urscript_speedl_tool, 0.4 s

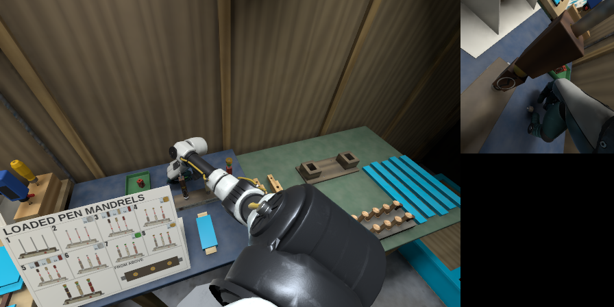R -211 728 552, 7 98 19, -97 12 -23, 12, tips 17 27 106, 18 65 107, 6 44 74, -10 40 66, -21 39 59. Base. Head -58 45. Camera 1552, 0 71 71, 100 0 0

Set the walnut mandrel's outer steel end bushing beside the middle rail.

speedl(in_tool([0.002, -0.001, 0.008, 0.00, 0.00, -0.01]), a=5)
rq_move(222)
set_thumb([0.000, 0.000, 0.000])
set_index([0.000, 0.000, 0.000])
set_middle([0.000, 0.000, 0.000])
set_ring([0.000, -0.001, 0.002])
set_little([0.000, 0.000, 0.000])
set_base([0.000, 0.000, 0.000])
set_head([0.00, 0.00])
